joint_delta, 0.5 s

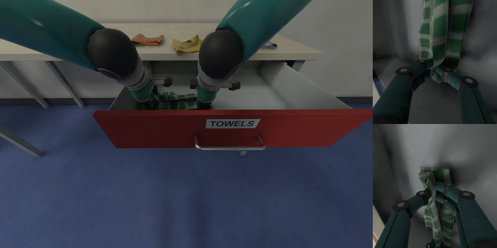R joints 111 30 -123 99 -148 58 130, 556 -54 696, 64 1 -77, -77 0 -64, 0, tips 0 -11 147, 12 7 148, -12 6 148. L joints 87 48 -95 105 -159 67 -76, 558 121 698, 65 1 -76, -76 0 -65, 0, tips 0 10 146, 12 -5 147, -12 -8 146. Torso joints 414. Base. Head 0 46. Camera 181 0 945, 70 0 -72, 0 -100 0

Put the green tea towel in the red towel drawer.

R486492500468505478487500t500515493i500489495m500489495 L494488498466505477492500t500490496i500508497m500507497 B500500500
